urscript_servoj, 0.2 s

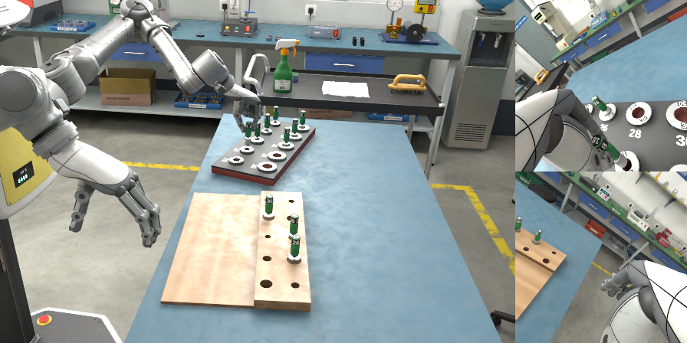R joints 51 94 -16 115 -91 87 -142, 495 -354 262, 0 0 -100, 100 0 0, 104, tips 9 -10 133, 25 112 135, 7 113 135, -11 113 131. L joints 104 99 -116 131 50 -63 96, 570 454 112, 5 2 -100, -86 -50 -5, 4, tips 16 -37 134, 17 -65 136, 7 -49 68, -12 -47 60. Torso joints 591. Base. Camera 795 -954 694, -12 88 -46, 99 15 3
servoj([0.8900, 1.6330, -0.2722, 2.0053, -1.5888, 1.5162, -2.4707]) # right
rq_move(0) # right
set_thumb([0.009, -0.010, 0.133]) # right
set_index([0.025, 0.112, 0.135]) # right
set_middle([0.007, 0.113, 0.135]) # right
set_ring([-0.011, 0.113, 0.131]) # right
servoj([1.8066, 1.7214, -2.0293, 2.2868, 0.8799, -1.1013, 1.6780]) # left
rq_move(246) # left
set_thumb([0.016, -0.037, 0.134]) # left
set_index([0.017, -0.065, 0.136]) # left
set_middle([0.007, -0.049, 0.068]) # left
set_ring([-0.012, -0.047, 0.060]) # left
set_torso([0.591])
set_base([0.000, 0.000, 0.0000])

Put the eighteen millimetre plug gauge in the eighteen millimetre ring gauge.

servoj([1.7864, 1.7254, -2.0341, 2.3020, 0.8333, -1.0948, 1.7119]) # left
rq_move(255) # left
set_thumb([0.023, -0.056, 0.127]) # left
set_index([0.020, -0.045, 0.129]) # left
set_base([0.000, 0.000, -0.0004])
